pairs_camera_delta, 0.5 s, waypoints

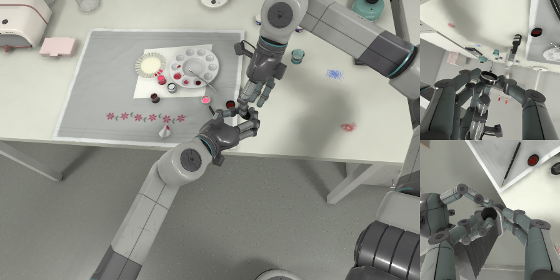R 98 -86 735, -18 68 71, 61 -49 62, 43, tips 0 -31 145, 12 29 147, -12 29 147. L 88 -66 751, 61 -49 63, -79 -36 49, 21, tips 0 21 145, 12 -23 147, -12 -14 144. Camera 855, -10 -41 -91

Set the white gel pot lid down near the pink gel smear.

R: position x=-5 y=+13 z=+12 grip=-11 thumb thumb_x=+0 thumb_y=+7 thumb_z=+0 index index_x=+0 index_y=-8 index_z=+0 middle middle_x=+0 middle_y=-8 middle_z=+0 | L: position x=+0 y=+0 z=+0 rotation rx=-0.1 ry=+0.0 rz=+0.1 grip=-15 thumb thumb_x=+0 thumb_y=-8 thumb_z=-2 index index_x=+0 index_y=+10 index_z=-3 middle middle_x=+0 middle_y=+0 middle_z=+0
